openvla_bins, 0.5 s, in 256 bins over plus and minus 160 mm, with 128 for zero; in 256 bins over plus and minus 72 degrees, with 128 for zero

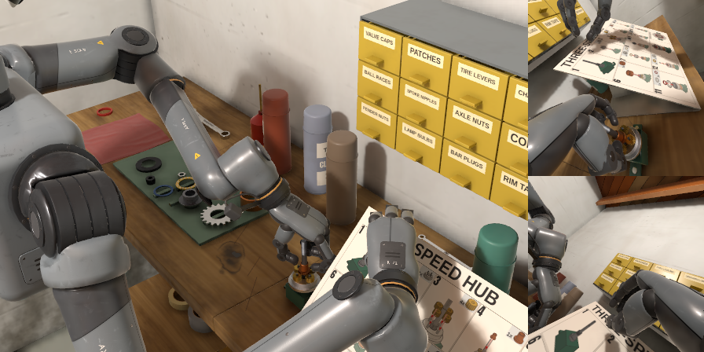R 182 94 1033, 19 2 98, 4 -100 1, 12, tips 17 32 124, 25 61 124, 6 61 124, -14 61 121. L 75 161 1215, 6 84 55, -94 -13 30, 14, tips 17 -25 108, 26 -67 109, 6 -44 74, -13 -40 66. Base. Camera 1780, -5 -84 -54

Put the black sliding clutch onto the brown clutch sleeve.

128 128 128 128 128 128 33 128 128 128 128 128 128 128 128 128 128 128 128 125 79 97 128 128 128 41 128 130 128 128 126 128 128 128 128 128 128 128 128 128 128
